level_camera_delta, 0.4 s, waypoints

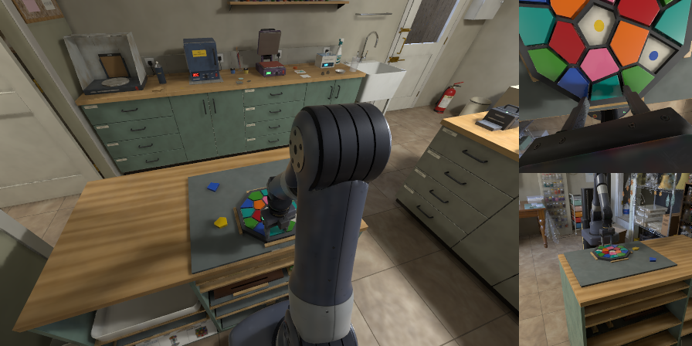R 62 634 399, 0 100 0, 91 0 41, 64. Base. Camera 1532, 0 66 75, 100 0 0

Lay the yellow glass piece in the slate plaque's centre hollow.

R491480502500495500494 B500500500
